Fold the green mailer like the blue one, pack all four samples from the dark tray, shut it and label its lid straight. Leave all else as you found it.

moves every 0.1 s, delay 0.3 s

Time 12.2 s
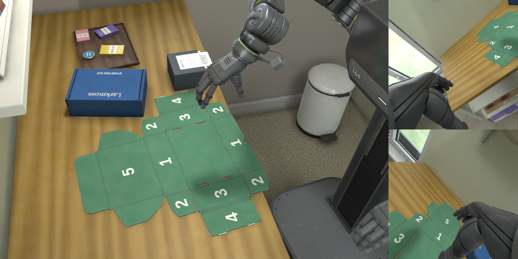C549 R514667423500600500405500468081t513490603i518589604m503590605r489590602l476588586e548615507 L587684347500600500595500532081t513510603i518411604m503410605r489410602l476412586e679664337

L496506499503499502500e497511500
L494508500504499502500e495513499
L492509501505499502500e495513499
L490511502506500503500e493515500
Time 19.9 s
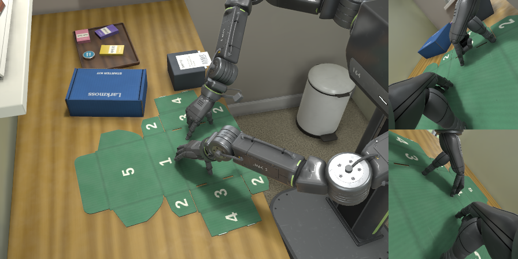C549 R503738462499600500424499435062t508488602i511588604m505536563r492534556l482533550e543658539 L501737429498600501577502437081t513510603i518411604m504406604r489410602l476412586e580681375

R513504469t509507503i505499501 L513507467t497502499m499511503e514499479
R513504470t509509504 L513507468m499513503e514499480
R513504470t510510504i505497502 L513507468t496502499m498514503e515500481
R513504471t509510504 L514507468i500501500m498515503e516500481
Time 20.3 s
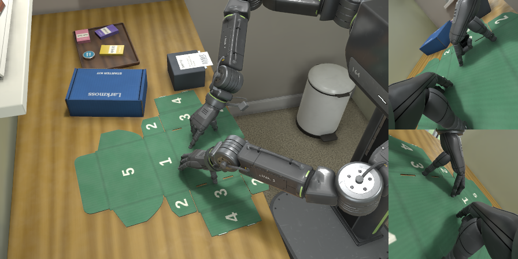C549 R506738454499600500424499435066t508485601i510591603m505536563r492534556l482533550e540659533 L503737422499600500577501437081t515510604i518410604m504403603r489410602l476412586e585682367

R512505474t509511504i503496502 L512507471t496501499m498516503
R508505482t509511504i503495502 L508507480m498517503
R504502491 L504508489m498518503
R502493497t509511504 L503509495t498500500m498518503
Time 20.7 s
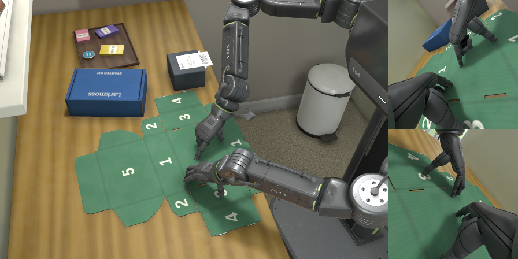C549 R511738443499600500424499435065t511486602i513591603m505536563r492534556l482533550e538660524 L507737410498600500577502437081t513511603i518410604m504404604r489410602l476412586e590681360

R505487498499501501500t503509503i500494502 L502510496t498499500m499519503
R514485497497503503500t498508500i498491500 Lt499497501
R523487496495505504500t495507495i497487492 Lt499496501m498520503
R528491496494506505500t496508489i498487488 Lt499495501
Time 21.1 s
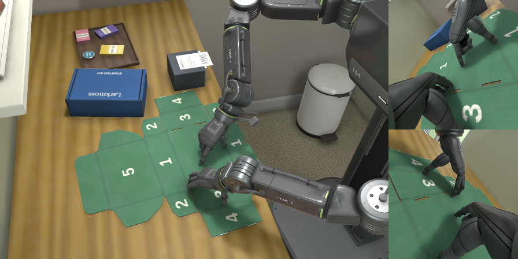C549 R512737439500600500424500435059t516491604i515589604m505536563r492534556l482533550e537660521 L509737406498600501577502436081t512512602i518411604m504406604r489410602l476412586e592681357

R529493496494507505500t498508487i499490487 Lt499494501m498521503
R529496495494507505500t499508489i500498494e501513498 Lt499494502m498522504
R529497495493505505500t500504494i501497497e501513498 Lt499493502
R529499494493502506500t500503499e501515498 Lt499492502m498520503
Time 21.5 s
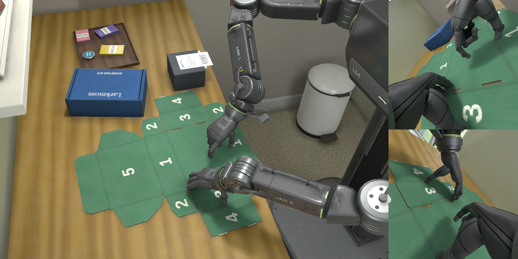C549 R519733438495600495421493439039t513503602i513573599m505536563r492534556l482533550e538662524 L509737406498600501577502436081t512512602i518411604m504407604r489410602l476412586e592681357

R531500494492500506500t501510500i502488497m500500498r500500498l500500499e501515497
R532501493492498505500t500501500i500499500m500500499r500500499l499500500
R532501493492496505500t500499499r500500501l500500501 Lm499513502
R529502494492495505500t500496499m500500501r500500501l500500501 Lt499495501m499509503
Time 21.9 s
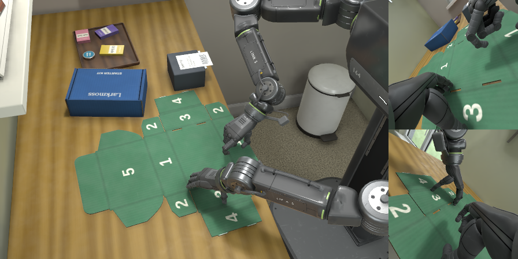C549 R530731436487598487418482445030t513510591i513568592m505536563r492534556l482533550e538667524 L509737406497600501577504436081t513510603i518411604m503414606r489410602l476412586e592681357

R523506495492496505500 Lt499496500m500508503
R514516497494497504500 Lt499498500m500506503
R507521498496498502500 Lm500505503
R502516500498498501500 Lt500498500m500504502
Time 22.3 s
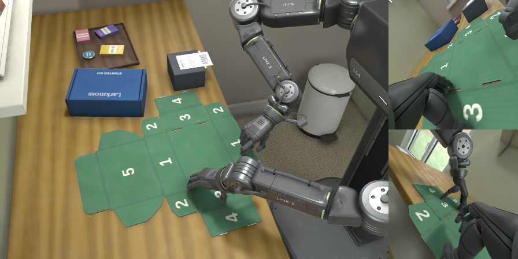C549 R541731433481595477422471444027t513512591i513567592m505536562r492534556l482533551e539673522 L509737406497600501577504436081t512508603i518411604m503418605r489410602l476412586e592681357

Lm499502502
Lm499500502
Lm499499502
Lm499498502
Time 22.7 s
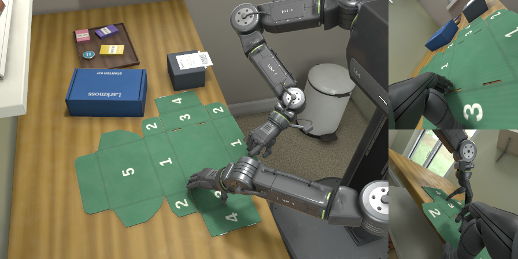C549 R545736432478593471425464444028t513511591i513567592m505536562r492534556l482533551e541680522 L509737405496600501577504437081t512508603i518411604m503418606r489410602l476412586e592681357

Lt500499500m499497502
Lm499496501
R497501499e499497497 Lm499495501
Lm499494501
Lm499493501
Lm499492500
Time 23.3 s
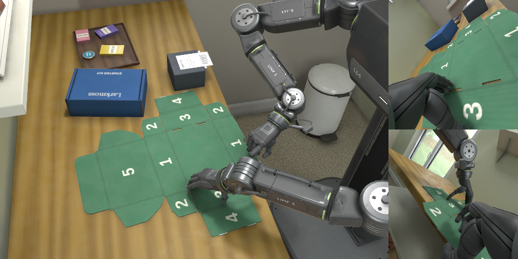C549 R545737432478593470426464444028t513511591i513567592m505536562r492534556l482533551e541680523 L509737405497600501577504437081t513507603i518411604m503416606r489410602l476412586e592681357

Lm499491500
Lm499490500
Lt501500500m499489500
Lm498488500
Lm498487499
Lm498486499
hold
Lm499493499
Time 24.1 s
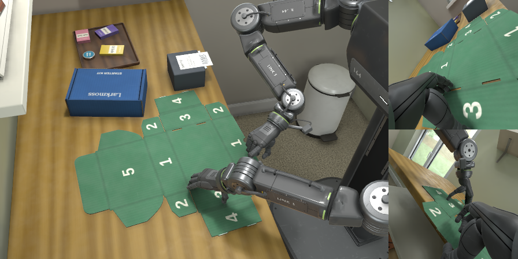C549 R544737432478593470426464444028t513511591i513567592m505536562r492534556l482533551e541679522 L509737405497600501577503437081t513506603i518411604m504415606r489410602l476412586e592681357

Lm500497500
Lm500499500
Lm500501501
Lm500503501
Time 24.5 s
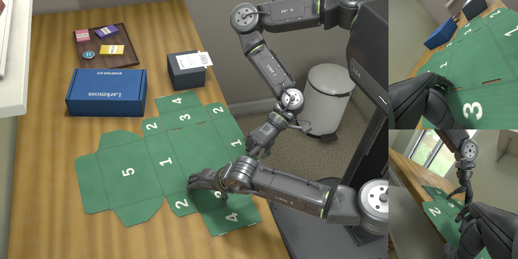C549 R544737432478593470426464444028t513511591i513567592m505536562r492534556l482533551e541679522 L509737405499600500577501437081t513507603i518411604m502402604r489410602l476412586e592680357

Lm501506502
Lm501507502
Lm501510502
Lm501511503
Lm501514503
Lm502516503
Li500501500m502518503
Li500502501m502519503
Li500503501m502519502
Li500504501m501519502
Lm501519503
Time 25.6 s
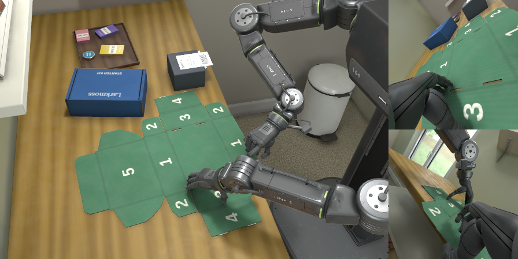C549 R544737432478593470426464444028t513511591i513567592m505536562r492534556l482533551e541679522 L509737405499600500578501437081t513509602i518412604m503405604r489410602l476412586e591680358

Li500504501m501518503
Li500504501m501518503
Li500504501
Lt500497501i500504501
Li499504501m500516503
Li499505501m500516503
L504511498
Lm500516503
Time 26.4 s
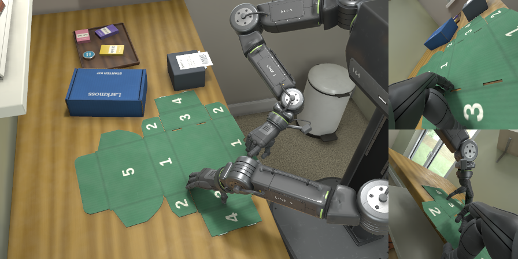C549 R544737432478593470426464444028t513511591i513567592m505536562r492534556l482533551e541679522 L508737405498600501577502437081t513510602i518417605m504411604r489410602l476412586e592680357

Li500504501
Lm500516503
hold
Li501504501
hold
Lm500515503
hold
Li501502500
hold
Li500501500m500515502
Li500502501
hold
Li500501500
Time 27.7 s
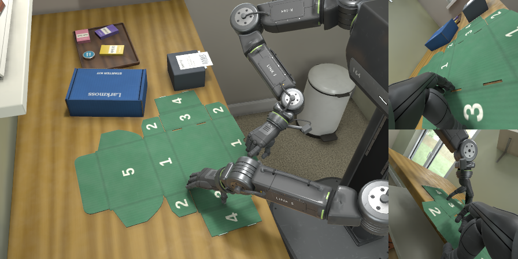C549 R544737432478593470426464444028t513511591i513567592m505536562r492534556l482533551e541679522 L509737405497600501577503437081t513509603i518420606m504411606r489410602l476412586e592681357

Li500499499
Li500497499
Li499499500
hold
Lm500514501
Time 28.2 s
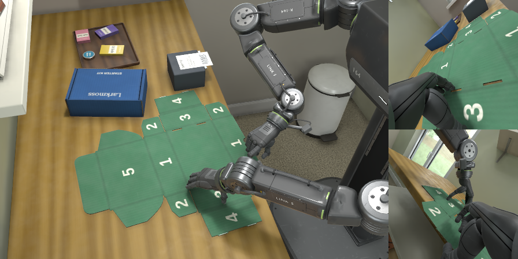C549 R544737432478593470426464444028t513511591i513567592m505536562r492534556l482533551e541679522 L509737405497600501577503437081t513509603i518420607m504411606r489410602l476412586e592681357

Li500498499
hold
hold
Li500500501
hold
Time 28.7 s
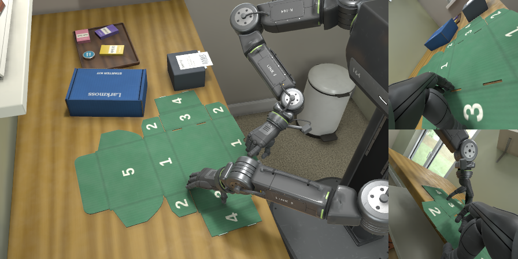C549 R544737432478593470426464444028t513511591i513567592m505536562r492534556l482533551e541679522 L509737405497600501577503437081t513509603i517419606m503410605r489410602l476412586e592681357

hold
Li500499499
Lm500514503
Li501497499
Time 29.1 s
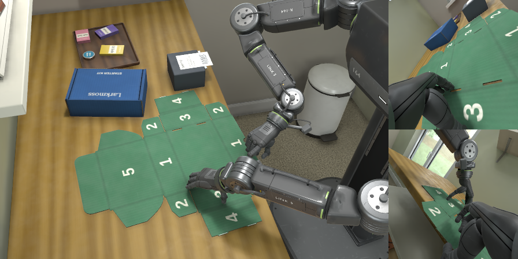C549 R544737432478593470426464444028t513511591i513567592m505536562r492534556l482533551e541679522 L509737405497600501577502437081t513509603i517418606m503410605r489410602l476412586e592680357

hold
hold
Li500497499
Li500496499
hold
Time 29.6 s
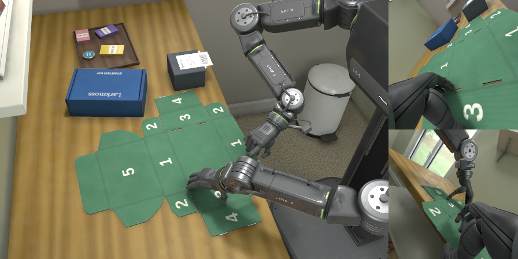C549 R544737432478593470426464444028t513511591i513567592m505536562r492534556l482533551e541679522 L509737405497600501577503437081t513509603i518414605m503410605r489410602l476412586e592681357

Lm500515503
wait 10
Lm500514502
Lt501498500
hold
hold
hold
hold
R489487506506503495500t500497501i500504501 L503499498m499514502
R478476513511505491500t500498501i500502500 L503489498
R469474520512505489500t499493506i499507506 L502487499t500499501
R465481525510504491500t499491510i499511512e500463523 L502489500t499503501m500501500
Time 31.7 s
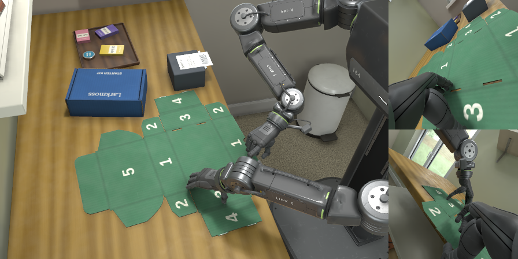C549 R544737432478593470426464444028t513511591i513567592m505536562r492534556l482533551e541679522 L509737405497600501577503437081t513509602i518411604m504410605r489410602l476412586e592681357

R459488531508504492500t500486512i500515512e504467528 Lm501490499
R453492535507504494500t500485507i501512506e507472529 Lm501488498
R450494537506503494500t502489502i501507500e510478530 Lt500501500
R449495538505503495500t500494499e509480525 Lm500495499
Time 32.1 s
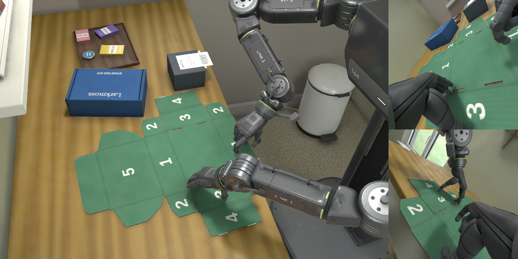C549 R534730438488598483419481445038t513505597i512575598m505536562r492534556l482533551e539667528 L509734405499600500577501437078t513508603i518411604m503423607r489410602l476412586e592679356

R449495538505503495500i500502499
R449497538505503495500 Lm500499500
R449496538505503495500
R449497539505503495500
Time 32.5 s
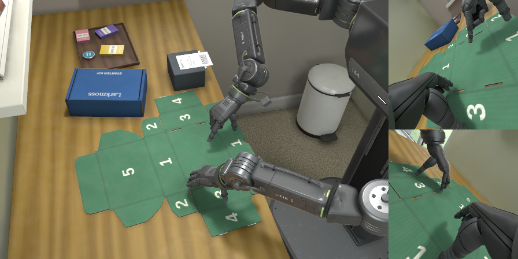C549 R517728452496600491416492447058t514490604i513586605m505536562r492534556l482533551e543658539 L509734405500600500578500437081t513511603i518411604m503411605r489410602l476412586e592678356

R450497540506503495500
R452497539506503495500e498491495
R457498537506504495500e496495492
R462500534506504495500e495499490
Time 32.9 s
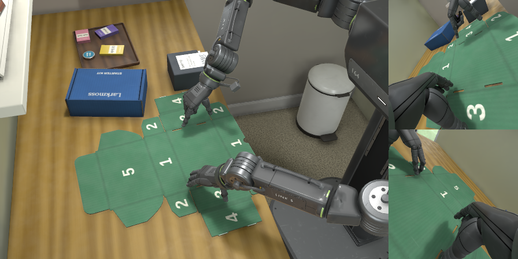C549 R498727467503600497414501450059t513489603i513585605m505536562r492534556l482533551e546653544 L509734405500600500578500437081t513511603i518411604m503410605r489410602l476412586e592678356

R471513529e494506489
R480524522503501498500e494512489
R489524513e494514490
R496517506
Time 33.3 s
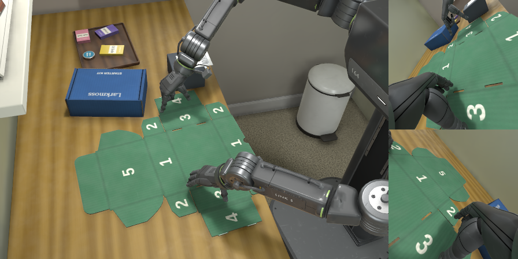C549 R482726482510599504412511454059t513489603i513585605m505536562r492534556l482533551e545651543 L509734405500600500578500437081t513511603i518411604m503410605r489410602l476412586e592678356

R500511501
R502509499
R504506494
R506502488
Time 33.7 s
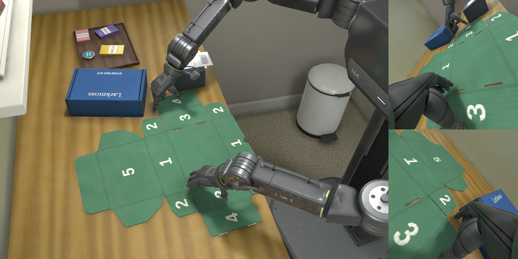C549 R476734488513599506412514455059t513489603i513585605m505536562r492534556l482533551e543655540 L509734405500600500578500437081t513511603i518411604m503410605r489410602l476412586e592678356

R508500483i500504499
R510500479i500505498
R512500475i501505498
R513500472i501504499
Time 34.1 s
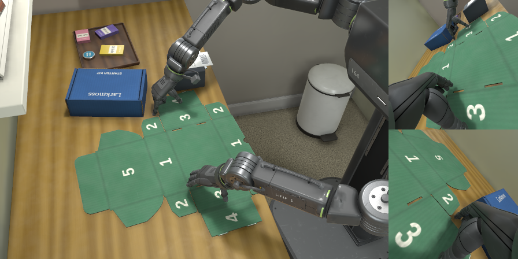C549 R477737486512599506412513455059t513489603i512585605m505536562r492534556l482533551e543656539 L509734405500600500578500437081t513511603i518411604m503410605r489410602l476412586e592678356

R514500469i501504499
R516500466e493497479
R518500462i502502499
R518499462i502501500
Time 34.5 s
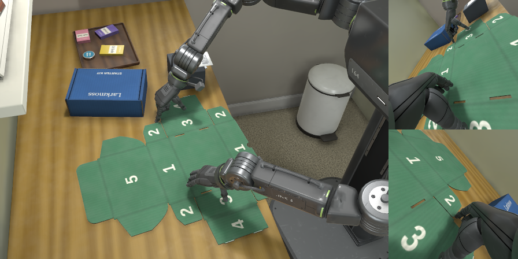C549 R480737478512599506412513455060t513489603i512588604m505536562r492534556l482533551e541655535 L509734405500600500578500437081t513511603i518411604m503410605r489410602l476412586e592678356

R513499473i502500500
R507498487t500503501i500497501
R505490499499499501500t500508501i499491502 L502502501
R509481502498499503500t500511498i499485495 L502505501
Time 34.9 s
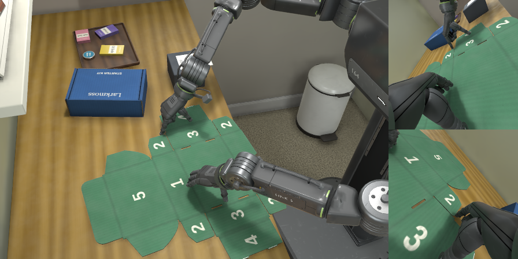C549 R486737465512599506412513455062t513489603i513590603m505536562r492534556l482533551e539654528 L509734405500600500578500437081t513511603i518411604m503410605r489410602l476412586e592678356

R521482496496498505500t500511494i500484490 L502505501
R535489486494497507500t500512488i500487487 L502503500
R546496478494496507500t500510488i500495492e502503507
R551498473494496507500t500505493i500497496e500507501 L501501500
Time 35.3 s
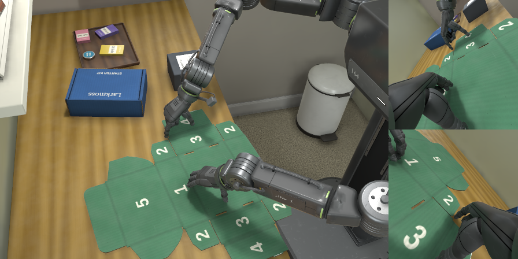C549 R488734462510599505412512455050t513496604i512582605m505536562r492534556l482533551e539653528 L509735405500600500578500437081t513511603i518411604m503410605r489410602l476412586e592679356

R553499471494496506500t500503497i500501500e498510495 L501501500
R553499470494496506500t500505500i501494498m500500499r500500499l500500499
R553499471494496507500t500500499i500499499m499500500r500500499
R552500473494496508500t500504500i500495499m500500499 L501500500
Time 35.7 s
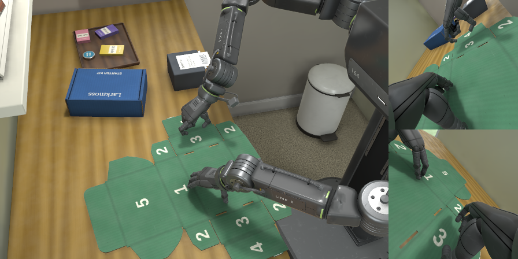C549 R502731454501600499413500451031t513509592i513569592m505536562r492534556l482533551e540653532 L509736405500600500578500437081t513511603i518411604m503410605r489410602l476412586e592679356

R549500477492496507500t500499499i500502501m500500501r500500501e497519486 L501501500
R547500480491496507500t500500499i500501500r500500501 L501502500
R544500482491496506500i500502500 L501503500
R542501484491496506500 L501503500
